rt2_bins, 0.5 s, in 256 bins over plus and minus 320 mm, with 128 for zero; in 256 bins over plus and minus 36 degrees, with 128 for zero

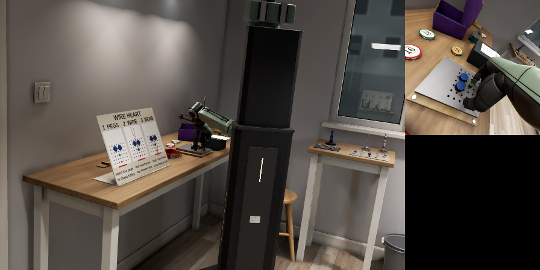R 408 211 42, 4 5 -100, 80 -60 0, 28, tips 20 23 148, 20 89 150, 8 52 87, -13 48 78. Base. Camera -1837 470 581, 97 -12 -20, -10 -99 9

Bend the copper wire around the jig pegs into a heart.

0 129 128 128 128 128 130 235 128 130 128 128 126 128 128 128 126 128 128 126 128 128 128
